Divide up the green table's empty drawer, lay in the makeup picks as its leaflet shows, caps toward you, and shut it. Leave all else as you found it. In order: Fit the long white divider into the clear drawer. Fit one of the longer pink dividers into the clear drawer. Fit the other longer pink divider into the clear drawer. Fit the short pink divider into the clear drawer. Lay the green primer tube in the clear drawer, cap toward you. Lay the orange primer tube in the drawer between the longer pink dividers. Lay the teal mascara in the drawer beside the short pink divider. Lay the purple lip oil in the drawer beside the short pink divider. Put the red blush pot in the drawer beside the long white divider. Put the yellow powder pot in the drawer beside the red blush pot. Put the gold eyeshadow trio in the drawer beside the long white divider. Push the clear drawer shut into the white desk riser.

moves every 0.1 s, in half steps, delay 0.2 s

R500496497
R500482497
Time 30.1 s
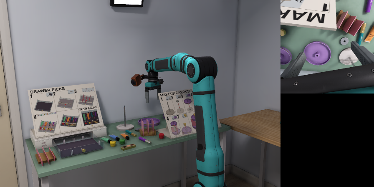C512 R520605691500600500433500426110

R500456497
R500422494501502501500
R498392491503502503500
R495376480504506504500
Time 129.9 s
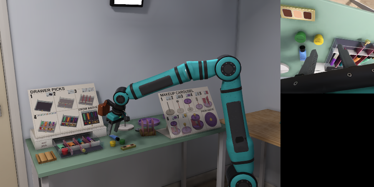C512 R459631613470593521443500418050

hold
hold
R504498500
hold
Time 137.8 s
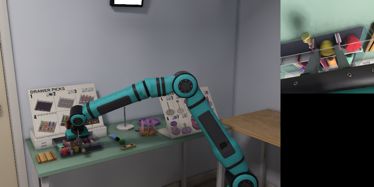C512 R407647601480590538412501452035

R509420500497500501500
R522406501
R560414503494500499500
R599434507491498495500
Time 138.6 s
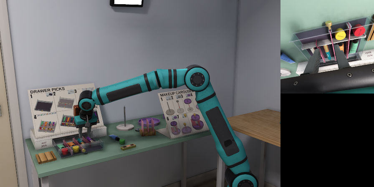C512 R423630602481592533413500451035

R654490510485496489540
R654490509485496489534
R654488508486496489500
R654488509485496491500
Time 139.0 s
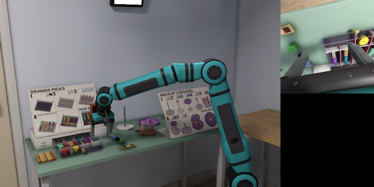C512 R446629604485596525414500449107

R647486508486496492500
R638488508486496492500
R616488507488496493500
R589492505
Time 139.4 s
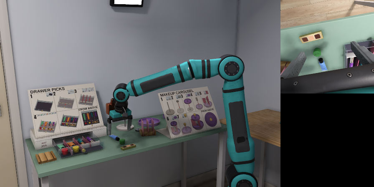C512 R470627605489598517415500447110

R554494504496498495500
R528496501
hold
hold
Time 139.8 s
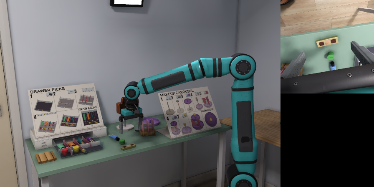C512 R484626606492599512416500445110

hold
R497518512
R488542526499500502500
R480574537
R476594540
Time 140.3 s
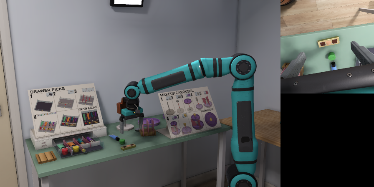C512 R484626606493599512416500445110

R480602535
R484596528
R492582519500500500500
R496562509
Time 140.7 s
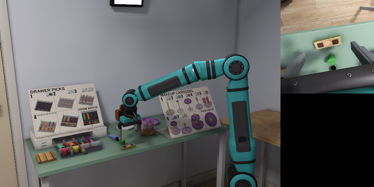C512 R480640612492599511416500445110

R501538503
R502518501
hold
hold
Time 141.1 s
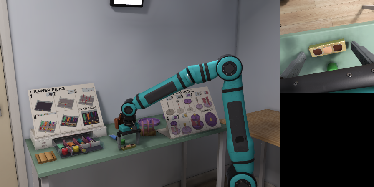C512 R479652614493599511416500445110

hold
hold
R503496499500500500475
hold
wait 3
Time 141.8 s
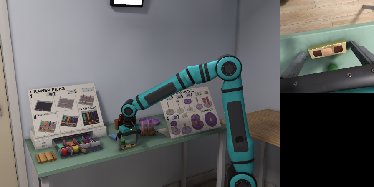C512 R479653614492599512416500445110

hold
R502498501500500500496
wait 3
R503476499500500500507
R498450499
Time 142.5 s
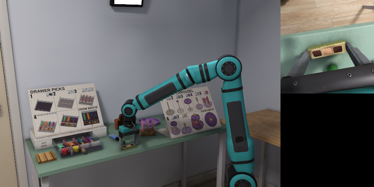C512 R479653614492599511416500445087

R487418498
R469398496
R438402495500504500500
R406416493
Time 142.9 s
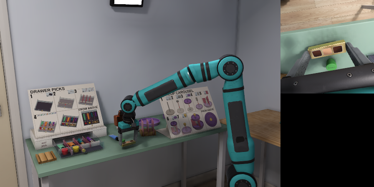C512 R478645614493599511416500445087

R380442494500506500500
R365466492502506501500
R359488492501506503500
R358502490501506503500
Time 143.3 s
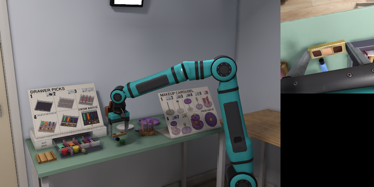C512 R463632613493599512415500447087

R364516490499506502500
R373524490499506502500
R397528491
R423526493500504500500
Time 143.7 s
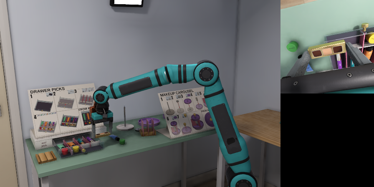C512 R440633612493599512413500450087

R455516498
hold
hold
hold
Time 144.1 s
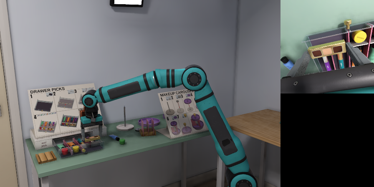C512 R428637611494599512412500452087

hold
R502518501499500502500
R503538499
R503554499
R503556499
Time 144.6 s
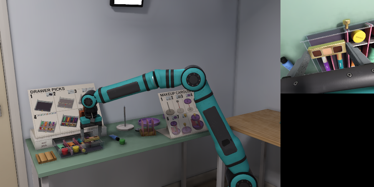C512 R427638611493599512412500452087

R502550501
R502542501
R503526499
R503512499
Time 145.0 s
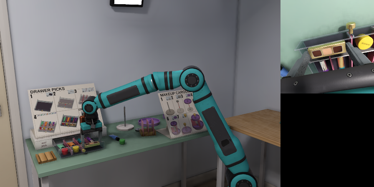C512 R427647611493599512412500452087

hold
hold
R502498501502500501510
R502498501502500501504
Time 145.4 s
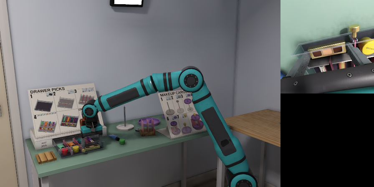C512 R427651611493599512412500452087

hold
hold
hold
hold
